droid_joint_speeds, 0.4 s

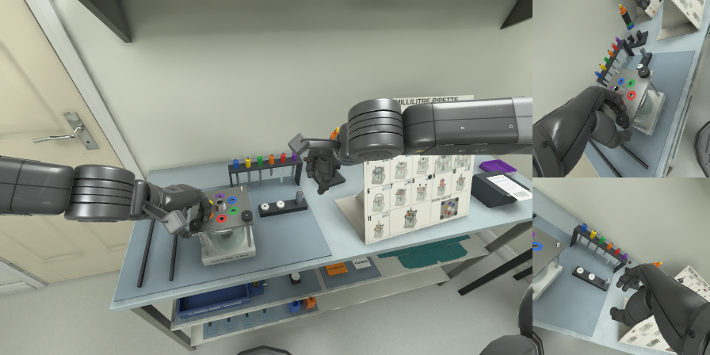R joints 129 58 -118 131 -110 72 -99, 414 -219 1055, 0 0 -100, 100 -9 0, 40, tips 15 19 124, 24 74 125, 7 74 125, -10 40 66, -21 39 60. L joints 132 34 -136 128 65 -32 69, 394 76 995, -1 -1 -100, -79 62 1, 36, tips 15 -22 124, 24 -72 125, 6 -72 125, -10 -40 66, -21 -39 60. Torso joints 307. Base. Head -13 41. Camera 88 -19 1404, 71 -16 -68, -22 -98 1

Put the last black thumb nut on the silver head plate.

[0.01, 0.00, 0.01, 0.00, 0.01, 0.01, 0.00, 0.58, 0.000, 0.000, 0.000, 0.000, 0.000, 0.000, 0.000, 0.000, 0.000, 0.000, 0.000, 0.000, 0.000, 0.000, 0.000, -0.13, -0.05, 0.24, 0.07, -0.08, -0.56, 0.62, 0.63, 0.000, 0.000, 0.000, 0.000, 0.000, 0.000, 0.000, 0.000, 0.000, 0.000, 0.000, 0.000, 0.000, 0.000, 0.000, -0.004, 0.000, 0.000, 0.000, 0.00, 0.00]
